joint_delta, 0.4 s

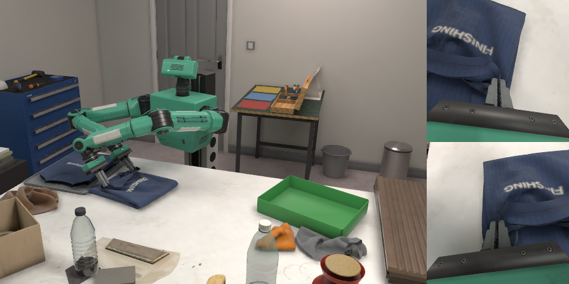R joints 80 42 -86 120 -78 51 -29, 456 -6 854, -12 69 -72, 99 16 -1, 4. L joints 104 -5 -121 60 -73 101 -24, 653 20 857, -10 53 -84, 99 17 -1, 4. Torso joints 495. Base. Camera 1735 1343 1687, -78 -52 -35, -56 83 2

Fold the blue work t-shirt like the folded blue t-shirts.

R469540509499521491437497 L474453493436493513485498 B500500500
